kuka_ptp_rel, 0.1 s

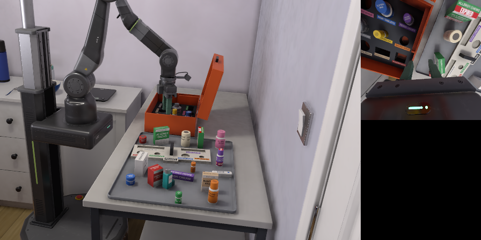R joints -9 26 101 1 52 -23, 469 5 963, 0 1 -100, 53 -85 -1, 39. Torso joints 457. Camera 800 -1412 1511, -17 91 -38, 98 21 6

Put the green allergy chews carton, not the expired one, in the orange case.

PTP_REL {A1 2.86, A2 0.15, A3 0.12, A4 -0.49, A5 -0.58, A6 -3.98}
